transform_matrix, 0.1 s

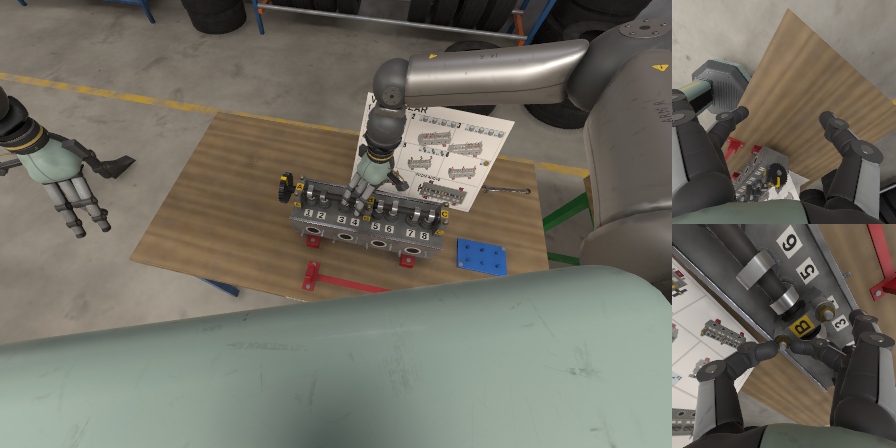R 497 -156 186, -1 0 -100, -56 83 0, 12, tips 0 -16 129, 23 78 145, 0 14 131, -23 80 144. L 490 452 315, 0 1 -100, 99 16 0, 83, tips 0 52 145, 23 -102 130, 0 -49 146, -23 -102 129. Base. Camera 117 -7 785, 44 -6 -90, -13 -99 0
right matrix: -0.825 -0.565 -0.009 0.497 -0.565 0.825 -0.001 -0.156 0.008 0.005 -1.000 0.186; gripper: 0.012; thumb: 0.000 -0.016 0.129; index: 0.023 0.078 0.145; middle: 0.000 0.014 0.131; ring: -0.023 0.080 0.144
left matrix: -0.161 0.987 -0.003 0.490 0.987 0.161 0.006 0.452 0.006 -0.002 -1.000 0.315; gripper: 0.083; thumb: 0.000 0.052 0.145; index: 0.023 -0.102 0.130; middle: 0.000 -0.049 0.146; ring: -0.023 -0.102 0.129
base: 0.000 0.000 0.000

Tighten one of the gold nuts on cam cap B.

right matrix: -0.825 -0.565 -0.009 0.497 -0.565 0.825 -0.001 -0.157 0.008 0.004 -1.000 0.186; gripper: 0.022; thumb: 0.000 -0.022 0.129; index: 0.023 0.093 0.137; middle: 0.000 0.019 0.131; ring: -0.023 0.094 0.136
left gripper: 0.084; ring: -0.023 -0.102 0.130
